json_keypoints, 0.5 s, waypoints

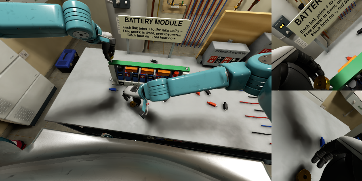R 345 57 47, -1 0 -100, 50 86 -1, 45, tips 15 17 125, 24 77 125, 6 77 125. L 500 186 195, -1 0 -100, -100 1 1, 24, tips 15 -25 124, 24 -63 125, 6 -64 126. Base. Camera 118 9 539, 51 7 -86, 14 -99 0
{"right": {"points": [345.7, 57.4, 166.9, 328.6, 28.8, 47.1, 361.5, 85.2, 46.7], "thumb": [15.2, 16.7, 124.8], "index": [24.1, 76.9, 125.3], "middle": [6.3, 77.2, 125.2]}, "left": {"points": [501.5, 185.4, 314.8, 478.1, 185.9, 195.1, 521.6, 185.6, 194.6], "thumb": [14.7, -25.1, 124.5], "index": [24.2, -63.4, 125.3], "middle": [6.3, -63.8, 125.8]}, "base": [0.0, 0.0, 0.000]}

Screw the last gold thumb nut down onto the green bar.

{"right": {"points": [344.0, 57.6, 137.4, 332.9, 37.6, 17.4, 356.0, 77.2, 17.4], "thumb": [15.3, 27.8, 124.8], "index": [24.1, 67.3, 125.3], "middle": [6.3, 67.6, 125.2]}, "left": {"points": [501.6, 185.5, 315.1, 485.6, 185.9, 195.3, 514.4, 185.6, 194.9], "thumb": [16.0, -42.6, 120.2], "index": [22.6, -55.0, 122.6], "middle": [6.0, -55.5, 122.5]}, "base": [-0.2, -0.2, 0.000]}
